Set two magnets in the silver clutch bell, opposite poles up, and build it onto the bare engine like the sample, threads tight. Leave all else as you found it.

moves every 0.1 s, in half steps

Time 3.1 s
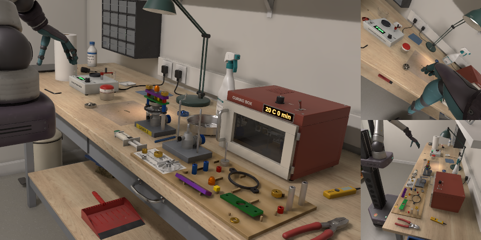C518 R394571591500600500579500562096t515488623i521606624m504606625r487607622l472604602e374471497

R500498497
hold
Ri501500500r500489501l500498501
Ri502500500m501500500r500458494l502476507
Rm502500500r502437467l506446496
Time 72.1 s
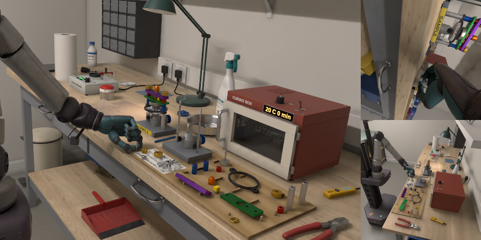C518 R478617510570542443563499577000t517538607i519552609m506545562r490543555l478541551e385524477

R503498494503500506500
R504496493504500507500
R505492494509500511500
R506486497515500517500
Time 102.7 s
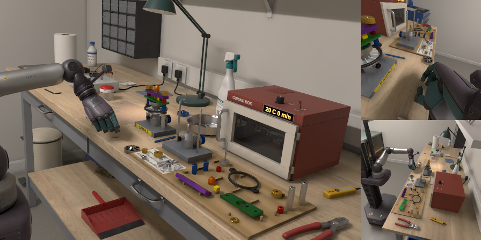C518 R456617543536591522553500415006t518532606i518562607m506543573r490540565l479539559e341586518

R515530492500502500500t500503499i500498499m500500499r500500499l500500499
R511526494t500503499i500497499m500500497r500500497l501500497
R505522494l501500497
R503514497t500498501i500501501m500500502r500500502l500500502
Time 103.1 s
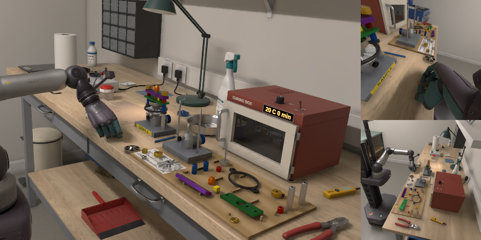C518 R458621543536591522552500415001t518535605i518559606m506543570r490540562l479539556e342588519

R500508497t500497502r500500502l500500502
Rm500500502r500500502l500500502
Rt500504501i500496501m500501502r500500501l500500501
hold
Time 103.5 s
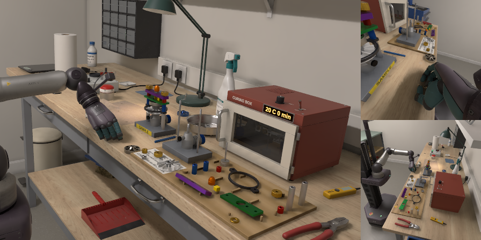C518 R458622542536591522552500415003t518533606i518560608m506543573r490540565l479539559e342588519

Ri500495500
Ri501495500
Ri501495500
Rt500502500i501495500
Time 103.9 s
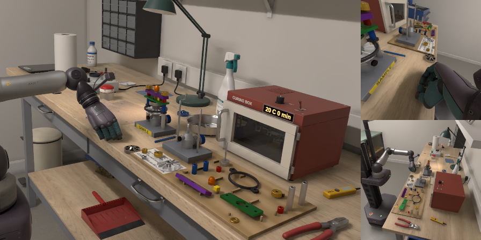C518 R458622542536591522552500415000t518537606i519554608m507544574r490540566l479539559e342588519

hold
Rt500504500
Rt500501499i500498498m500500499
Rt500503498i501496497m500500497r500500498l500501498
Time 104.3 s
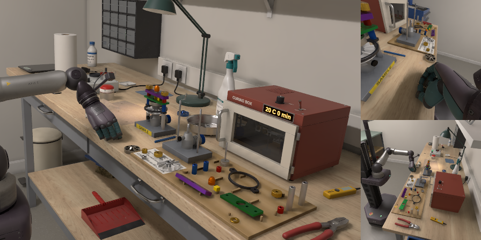C518 R458622542536591522552500415000t518538607i519552609m507544574r490540566l479539559e342588519

Rt500504497i501495496r500500497l501500497
Rt500502498i501496498m500500497l501501497
Rt500501499i500497499m500500497r500500497l501500498
Rm500500497l500501498
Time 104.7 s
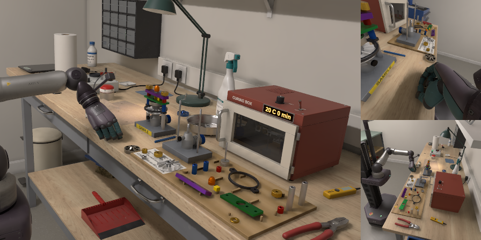C518 R458622542536591522552500415000t518538606i520552608m507544570r490540562l479540556e342588519

Rm500500497r500501498
hold
hold
R501488499
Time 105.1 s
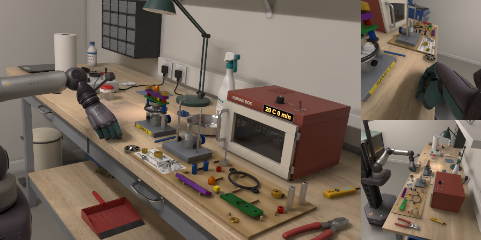C518 R458622542536591522552500415000t518537606i519551608m507544567r490541560l479540555e342588519

R501476496
R504458493e506486500
R508450486497498500500e507478498
R515454475484484502500e506478497
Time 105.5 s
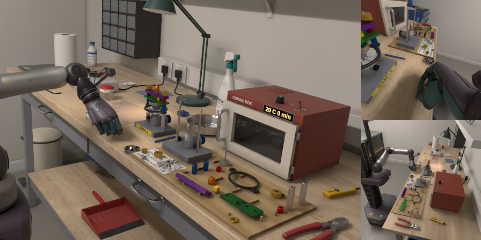C518 R458618542536591522552500415000t518537606i519551608m507544567r490541560l479540555e343586519

R520466470469470504500
R523478467452454504500
R523486467439442503500
R524490465434434504500
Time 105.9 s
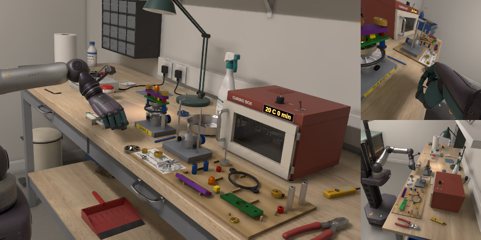C518 R462613537531595508569484430000t518537606i519551608m507544567r490541560l479540555e343582518

R526492464429432505500t500503499i500497498r499501499
R527494460428432504500t500504498m500500499l500500499
R528496458428432504500i501496497m500500498r500501498l500500498
R527498457428430504500t500505498m500500497r500501497
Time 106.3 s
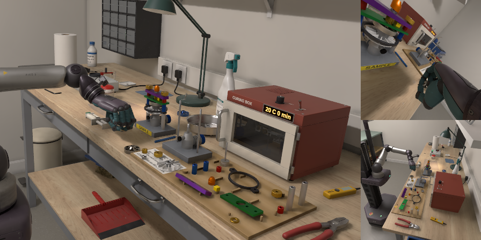C518 R466612530530594482589466470000t518537606i519551608m507544566r490542559l478541554e341576514

R528498455428430504500l500501498
R527498454427430505500m500501498r500501498
R528500452428432504500l500501499
R527500451428432504500
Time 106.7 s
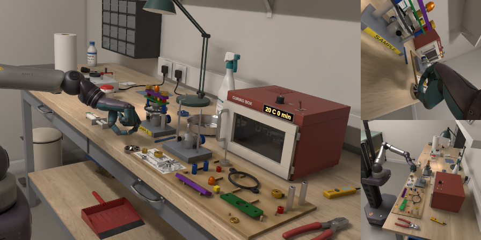C518 R471611522539583460592466520000t518538606i520552608m507545564r490543557l478542552e342566508

R525502453428432504500
R524502451429432505500
R523502453435436505500
R517504461444446505500
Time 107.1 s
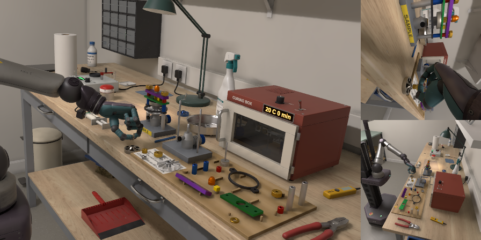C518 R475611514555566448577485562000t518538606i520552608m507545563r490543556l478542551e345554500

R513506471456456503500
R509514481472472501500t500503498
R507520487t500502499i500498498m500499501r500500501
R504518490m500499502r500499502l501499502
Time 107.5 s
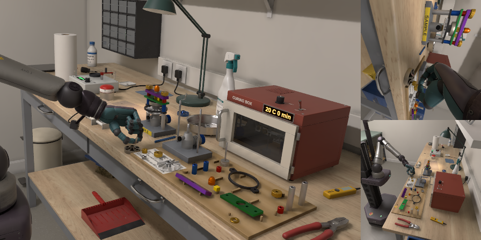C518 R478612511564556447564499577000t518538606i519552608m507545564r490543557l478542551e349548497

Rm500499503
Rm500500503r500499502l501499502
hold
hold
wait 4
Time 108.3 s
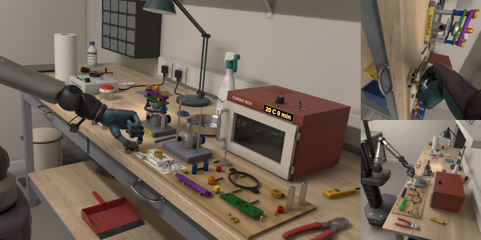C518 R478614510565555447563500577000t518538606i519552608m507544567r490542559l479540554e349548498

R500502500491500495500
R497504503486500489500
R497506503482500484500
R497508503482500484500
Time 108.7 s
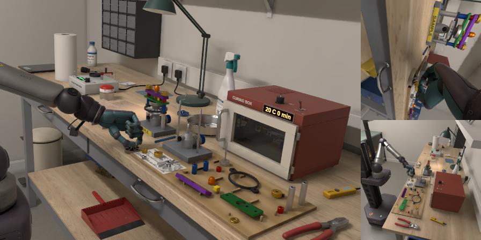C518 R478614511567549444563501577000t518538606i519552608m507544567r490542559l479540554e346554502

R499508501485500486500
R500506500490500490500
hold
hold
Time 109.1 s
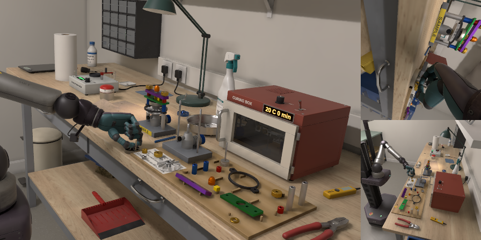C518 R478615511570541441563502577000t518538606i519552608m507544567r490542559l479540554e342563506

hold
hold
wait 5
R500498497509500508500
R501498496519500518500
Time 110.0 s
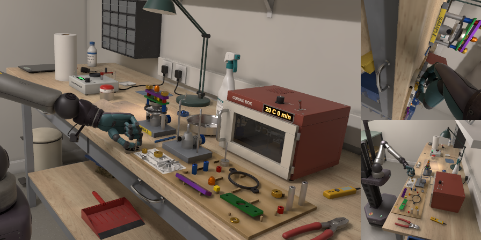C518 R478615511570542442563502577000t518538606i519552608m507544567r490542559l479540554e343562506

R503496494528500526500
R504496493528500526500
hold
R500500497510500507500
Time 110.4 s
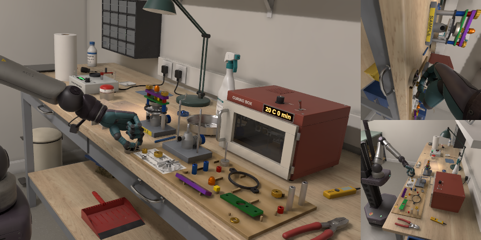C518 R478615510563558448563500578000t518538606i519552608m507544567r490542559l479540554e350547497

hold
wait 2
R501500499
hold
hold
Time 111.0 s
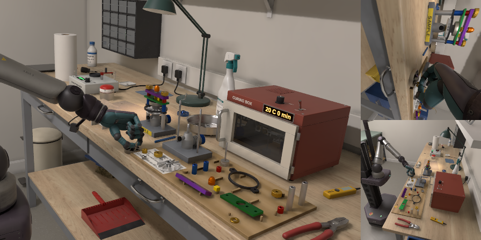C518 R478616511563559449563499577000t518538606i519552608m507544567r490542559l479540554e351547497

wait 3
R500500497499500499500
hold
R503502497497502497500
R503502497497502494500
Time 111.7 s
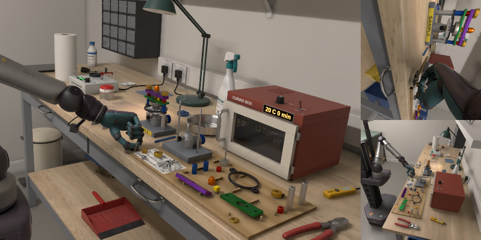C518 R478616511563558449563499577000t518538606i519552608m507544567r490542559l479540554e350547498

R501502499496500493500
R500502497493500490500
R499502499488500486500
R497502500484500482500
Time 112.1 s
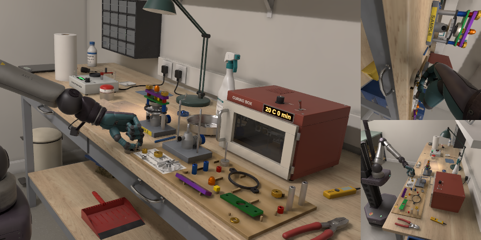C518 R478616510565554447564499577000t518538606i519552608m507544567r490542559l479540554e347553502

R496502502482500478500
R496502502482500478500
R497502500484500479500
R499502499485500483500
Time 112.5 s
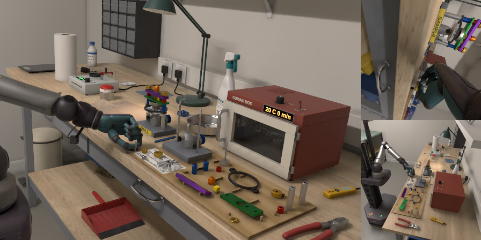C518 R477616511571539442563499577000t518538606i519552608m507544567r490542559l479540554e341567508

R499500499491500489500
hold
hold
hold
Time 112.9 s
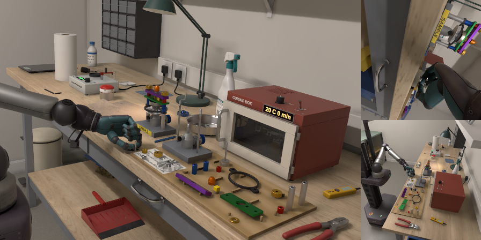C518 R477616511573534440563499577000t518538606i519552608m507544567r490542559l479540554e338574510

hold
hold
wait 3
R501500499503500503500
R503498497506500505500
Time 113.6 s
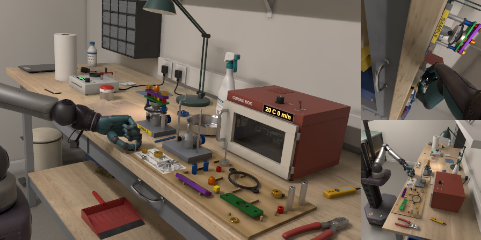C518 R477616511573534441563499577000t518538606i519552608m507544567r490542559l479540554e338573510

R503498497507500510500
R503498494507500510500
R503498494507500510500
R503498494507500510500
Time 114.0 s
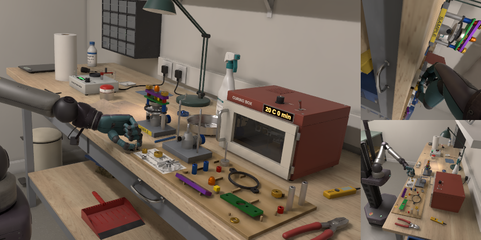C518 R478616511571539442563499577000t518538606i519552608m507544567r490542559l479540554e341567508

R501498496509500508500
R503500497509500508500
R501500496
R503500494503500506500
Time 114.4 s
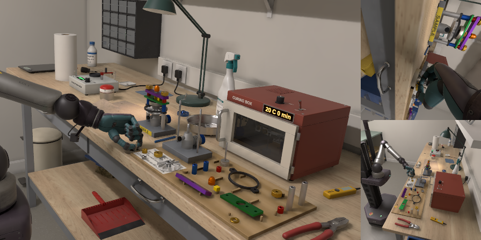C518 R478616510569545444564499577000t518538606i519552608m507544567r490542559l479540554e343561506

R503498494
R504498493503500503500
hold
R504498493501500501500
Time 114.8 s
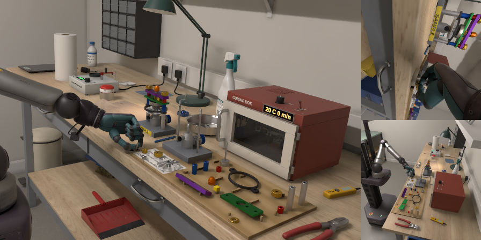C518 R478616510569547444564499577000t518538606i519552608m507544567r490542559l479540554e345559505

R504498493501500501500
R505496494503500503500
R503492497504500507500
R503486500510500512500
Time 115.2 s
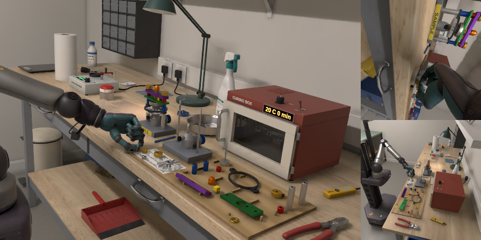C518 R479616509568548445564499577000t518538606i519552608m507544567r490542559l479540554e346556504

R506482503518500522500
R509482505526500530500
R510484507528500534500
R510486507528500534500
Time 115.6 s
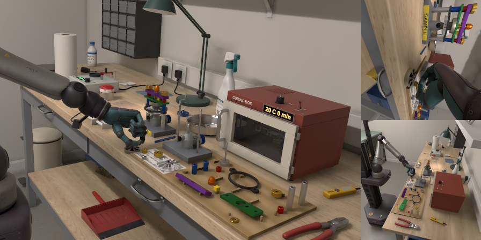C518 R479614510560564451564499577000t518538606i519552608m507544567r490542559l479540554e356541493

R507488504521500525500
hold
hold
hold
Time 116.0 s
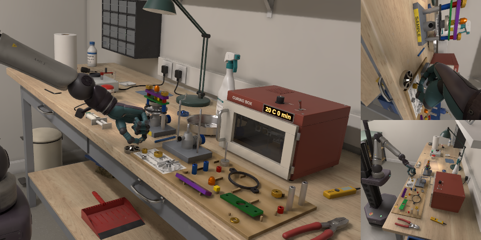C518 R480613511553574457564499577000t518538606i519552608m507544567r490542559l479540554e364532484

hold
hold
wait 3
R490500510504500507500
R480498528513498515500
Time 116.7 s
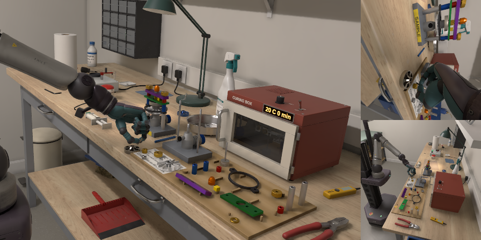C518 R480613512552574458564499577000t518538606i519552608m507544567r490542559l479540554e364532483

R462496552524498528500
R447496571534498540500
R429496593541498552500
R423498603547496561500
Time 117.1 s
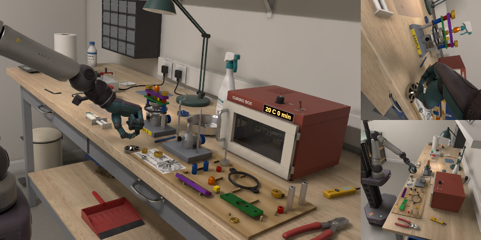C518 R472613523537588471563499577000t518538606i519552608m507544567r490542559l479540554e372525472

R427500599547496564500
R438502584546496559500e590478448
R450510565535498541500t501502499e551492487
R462522549522498523500t501503498i501496498m500500499
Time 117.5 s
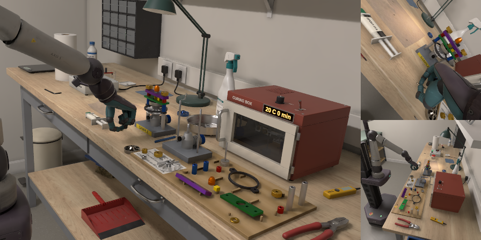C518 R460615538507600494562501579000t518538606i519552608m507544567r490542559l479540554e386521463

R474532531t501502499i501497499r500500499
R488536513i500498499
R497532503t500502499m500500501r500500501
R501526499t500501499r500500501
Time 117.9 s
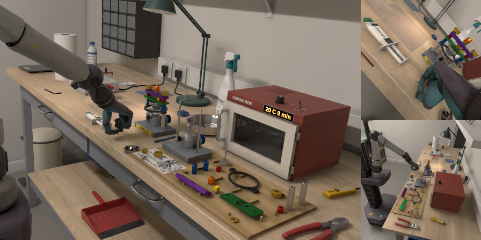C518 R457620542503600498561500579000t518538606i519552608m507544567r490542559l479540554e387522467

R500518497t500501500i500499500m500500501
Rt500499500i500501500m500500499r500500499
Rt500497500i500503500m500500499
Rt500494500i500505500
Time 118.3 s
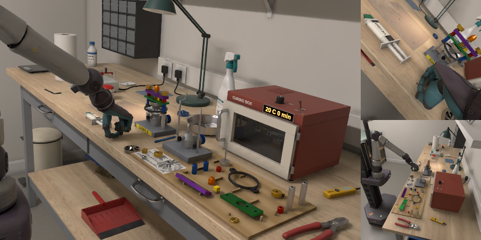C518 R457622542503600498561500579000t518536606i519553608m507544567r490542559l479540554e387522469

Rt500493500i499511500m500500502r500500502l500500502
Rt500496500m500500505l500499504
Rt499498500m499500506l500499504
Rm499500505r499500502l500499503
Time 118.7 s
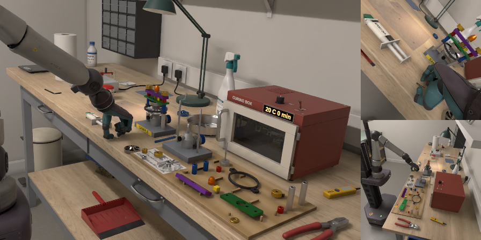C518 R457622542503600498561500579008t518530606i518563608m506544571r490542561l479539557e387522469

hold
Rr500500502
Rr500500502l501500501
Rr500500502
Rm500500501
Rr500499501
R500496497r500499501
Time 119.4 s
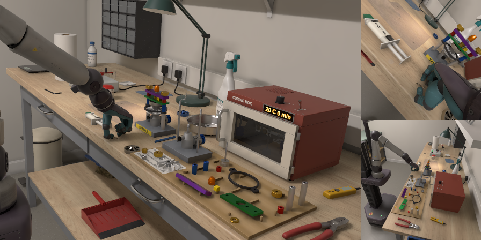C518 R457622542503600498561500579009t517530606i518564608m506544574r490541565l479539560e387522469

R500480497
R501460499
R501450499
R500452497
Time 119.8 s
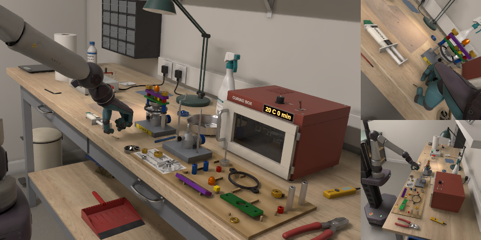C518 R457617542503600498561500579009t517530606i518564608m506544574r490540566l479539560e387521466

R500466497
R500480497
hold
hold
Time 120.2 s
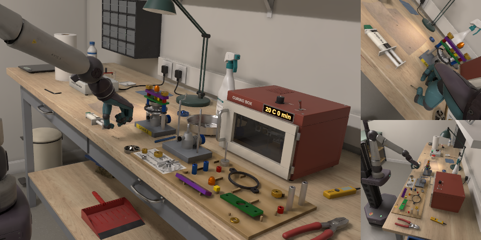C518 R457613542503600498561500579009t517530606i518564608m506544574r490540566l479539560e387521463

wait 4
R499498499
hold
hold
hold
Rt500499502i499501502
Rt501493509i499509511m500501511
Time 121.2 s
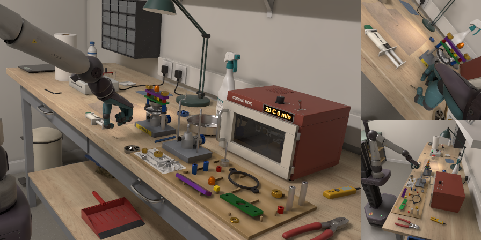C518 R457613542503600498561500579009t517530607i518564609m506544574r490540566l479539560e387521463

Rt501478517i500524517m499510532
Rt501466515i504534513m498538546
Rt499468507i505529504m501560536
Rt497481500i506514499m502547517
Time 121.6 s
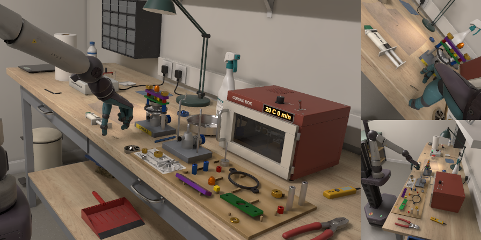C518 R457613542503600498561500579079t518496625i520601626m504580624r490540566l479539560e387521463

Rt497492498i503505499m502527502
Rt498497499
hold
R505498489t500515501i500488500m500489499
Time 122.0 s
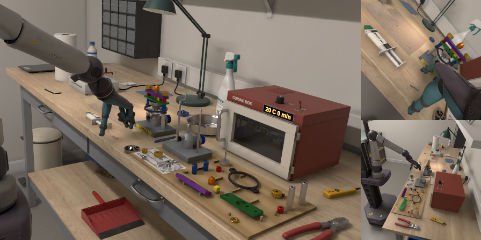C518 R457613542503600498561500579096t515488623i523604625m506606626r490540566l479539560e387521463

R516494471t500511501
R535490439501498501500t500513501i500490500m500489500
R552486406503496503500t500511500i501490500m500488500
R566484383502494504500t500505500i500495500m500489500
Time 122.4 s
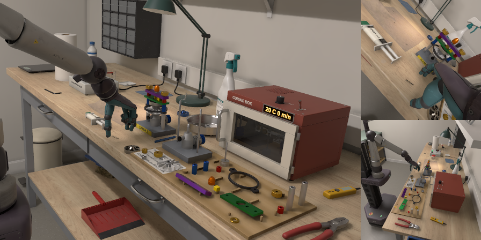C518 R461612535502600499561500580071t515505625i524589626m506591625r490540566l479539560e391520455

R571484375502494504500t500504500i500496500m500495500e554504386
R564486388i500500499e545508400
R550490412501496501500t500506500i500498500m500499500r500500499l500500499e532508425
R532494440t500500499i500499500r500500501l500500499e514506459
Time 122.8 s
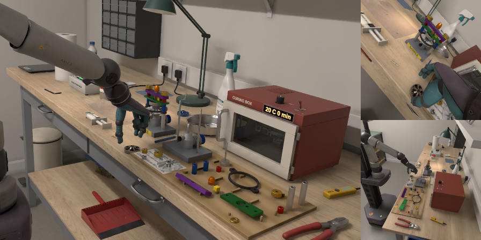C518 R471610517500600500558500581061t515509625i524585625m506585625r490540565l479539560e399521439

Rt500504500i500496501m500496500r500500499
Rt500501500i500498500m500499500r500500501l500500501
R501498496t499500500i500499500
Rt500499500i500501500
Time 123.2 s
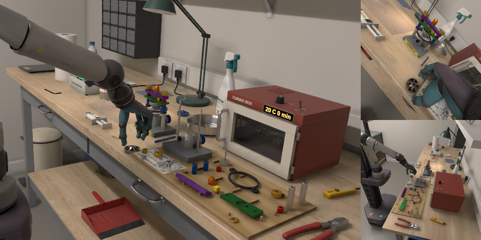C518 R473609514500600500558500582056t515512625i523582626m506583625r490540566l479539559e399521437

Rt500499500
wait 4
Re496498507
Re486496520
Re478496532
